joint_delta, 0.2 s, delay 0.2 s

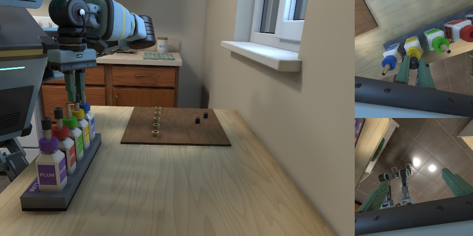R joints 154 62 -79 124 -56 111 -110, 357 -279 1041, 0 0 -100, 0 -100 0, 110. L joints 141 31 -84 113 109 -97 -90, 426 95 962, 1 0 -100, 9 -100 1, 17. Torso joints 293. Base. Camera 1062 -317 1153, -56 76 -32, 80 60 4

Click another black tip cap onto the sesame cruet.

R501500500500500500500500 L503498505495508492499490 B500500500
